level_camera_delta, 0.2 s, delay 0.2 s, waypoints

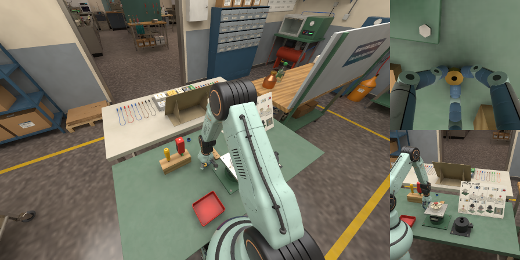R 64 775 431, 0 100 0, -99 0 -12, 23, tips 0 -20 146, 16 9 146, -16 10 145. Base. Camera 790, 0 72 69, 100 0 0

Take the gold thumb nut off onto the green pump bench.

R500473500500500500524t500489500i511506500m489505501 B500500500
